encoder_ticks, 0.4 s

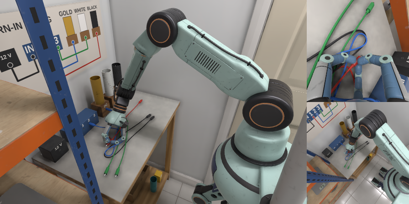R joints 6 49 96 -120 -47 99, 510 103 8, 5 62 -78, 89 33 32, 8, tips 0 -13 131, 7 4 130, -13 9 132. Torso joints 275. Base. Camera 92 530 627, 35 -74 -57, -91 -42 0
2112,2607,3136,678,1511,3170,8,0,-13,131,7,4,130,-13,9,132,275,0,0,2048

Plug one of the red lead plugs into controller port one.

2114,2579,3146,669,1501,3181,0,0,-9,129,3,2,128,-5,3,127,275,0,0,2048
